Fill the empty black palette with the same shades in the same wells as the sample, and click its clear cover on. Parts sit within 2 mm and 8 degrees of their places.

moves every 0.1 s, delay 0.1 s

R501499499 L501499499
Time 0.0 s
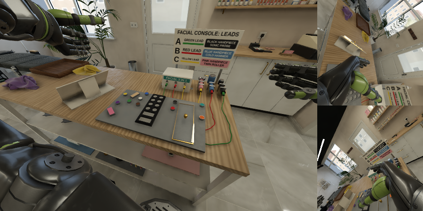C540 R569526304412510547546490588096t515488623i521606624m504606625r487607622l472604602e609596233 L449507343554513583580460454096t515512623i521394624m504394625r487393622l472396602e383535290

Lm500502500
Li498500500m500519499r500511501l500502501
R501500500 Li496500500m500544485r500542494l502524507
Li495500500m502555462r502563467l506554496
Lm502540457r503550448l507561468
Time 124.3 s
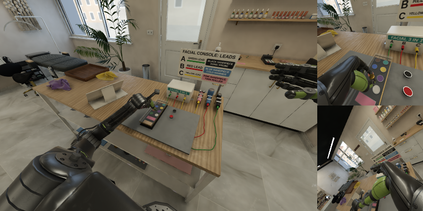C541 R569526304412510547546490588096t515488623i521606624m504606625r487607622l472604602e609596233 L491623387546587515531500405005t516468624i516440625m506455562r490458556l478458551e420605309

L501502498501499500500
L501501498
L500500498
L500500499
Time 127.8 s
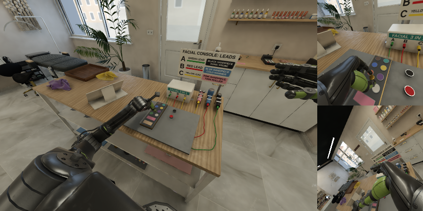C541 R569526304412510547546490588096t515488623i521606624m504606625r487607622l472604602e609596233 L491625387546587517533501406009t515470624i516438625m506455562r490457556l478458551e420607308

L499478496t500510500m500501504r500501504l500501503
L497470492m500501508r500502507l501502506
L495466483m500501507r500501504l501500503
L493465475m500500506r500499503l500500503
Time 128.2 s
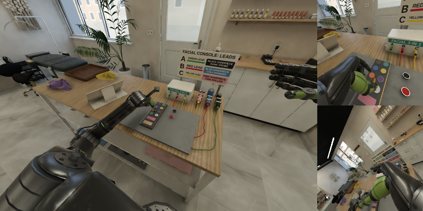C541 R569526304412510547546490588096t515488623i521606624m504606625r487607622l472604602e609596233 L490613383546587517533501406024t515481624i516426625m507457571r490459562l479460557e418603311

L490468469m500500503r500500502l500500502
L489474465m500500502r500500502
L490482467
L492488473r500500501l501500501e488494495
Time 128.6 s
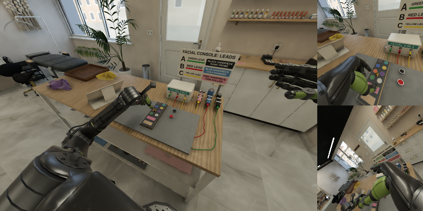C540 R569526304412510547546490588096t515488623i521606624m504606625r487607622l472604602e609596233 L486602371546587517533502406025t515481624i516426625m506457574r490459564l478460558e413600310

L495494482r500501501e491495497
L497497489
L499498494r500501501l500501501
hold
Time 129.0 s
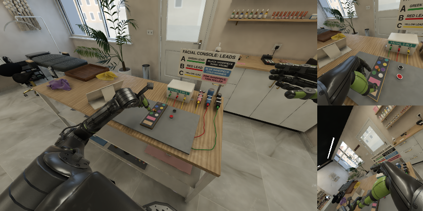C540 R569526304412510547546490588096t515488623i521606624m504606625r487607622l472604602e609596233 L484600364546587517533501405025t515481624i516426625m506457574r490460566l479461559e409598308

hold
hold
hold
hold
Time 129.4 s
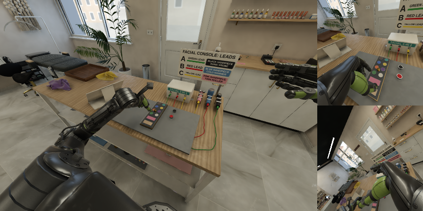C541 R569526304412510547546490588096t515488623i521606624m504606625r487607622l472604602e609596233 L484600364545588516533501405025t515481624i516426625m506457574r490460566l479461560e409598308

hold
hold
hold
hold
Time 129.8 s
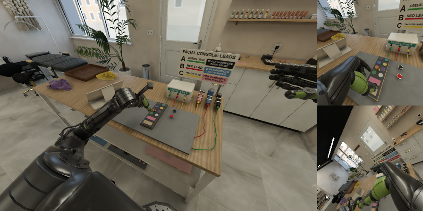C541 R569526304412510547546490588096t515488623i521606624m504606625r487607622l472604602e609596233 L484600364545588516533501405025t515481624i516426625m506457574r490460566l479461560e409598308

done
